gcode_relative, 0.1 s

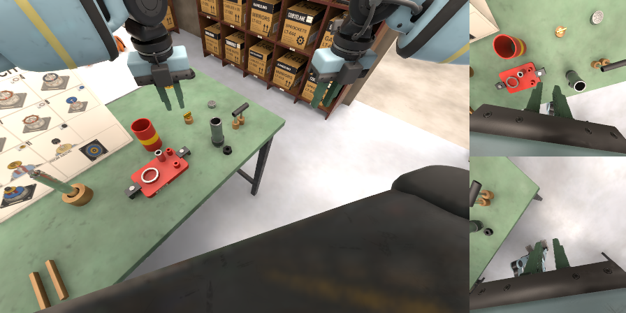R 481 -340 188, 0 0 -100, -13 -99 0, 21. L 585 19 189, 1 0 -100, -3 -100 -1, 21. Base. Camera 203 -21 478, 53 -16 -83, -30 -95 0

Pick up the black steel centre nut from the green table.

T2 G91 G1 X-8.5 Y-9.1 Z-4.9 A0.0 B-1.6 C0.5 S40.2
